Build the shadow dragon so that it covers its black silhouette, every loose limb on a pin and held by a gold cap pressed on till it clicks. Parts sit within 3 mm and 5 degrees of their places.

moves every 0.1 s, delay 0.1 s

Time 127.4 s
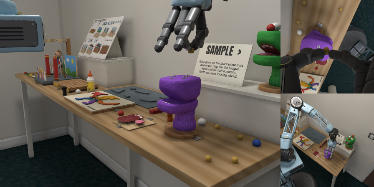C513 R533505438498600496445496417009t500482658i530619662m500513660r470614666e451377500

R463505548500469501500e450482502
R463511547500469501500e456484499
R464515546500469501500e461486496
R464518546501470500500e466488495
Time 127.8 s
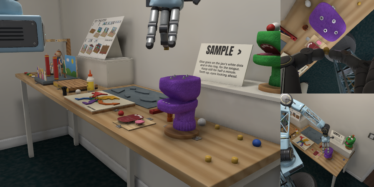C513 R518508458500600494488494401009t500482658i530619662m500513660r470614666e431370500

R464520545501471500500
R465522544501471500500
R466523544500471501500
R466524544501471501500e484498500
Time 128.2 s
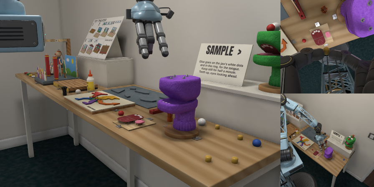C513 R502518478502600495533494406009t500482658i530619662m500513660r470614666e419367499

R466525544501471500500e485501502
R466525543501472500500e488502503
R466526542501472500500e491504505
R467527542501472501500
